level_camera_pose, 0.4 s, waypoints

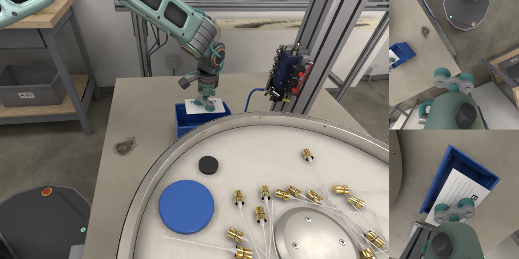R 52 461 578, 0 100 1, -79 -1 61, 0. L -382 148 686, 0 100 0, -80 0 60, 40. Camera 594, 3 70 71, 100 -4 0
R513615395500600501421499561000 L405537421500600500420500560040

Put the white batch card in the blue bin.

R512631394500600501421499561000 L404537421
